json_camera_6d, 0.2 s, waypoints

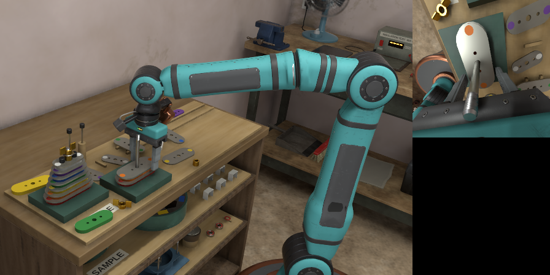R -170 63 1347, -10 88 47, -82 -34 46, 63. Camera 772, 10 -88 -47
{"arm": {"position": [-0.170, 0.063, 1.347], "rotation": [-0.560, 0.337, -0.757, -0.822, -0.337, 0.458], "gripper": 0.063}}

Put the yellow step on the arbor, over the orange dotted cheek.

{"arm": {"position": [-0.168, 0.043, 1.336], "rotation": [-0.560, 0.337, -0.757, -0.822, -0.337, 0.458], "gripper": 0.050}}
